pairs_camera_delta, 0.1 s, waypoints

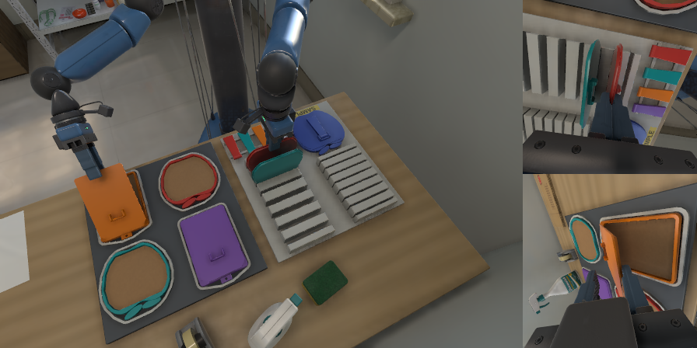R -414 -4 700, 30 91 27, -28 -19 94, 36. L 30 -78 717, 0 49 87, -41 -79 45, 5. Base. Camera 741, 0 -49 -87

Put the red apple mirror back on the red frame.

R: position x=-10 y=+7 z=+53 rotation rx=+3.9 ry=-1.5 rz=+0.8 | L: position x=-10 y=-25 z=-66 rotation rx=-6.7 ry=-12.5 rz=+7.1 grip=-5 | base forward=+0 left=+0 turn_left=+0.0
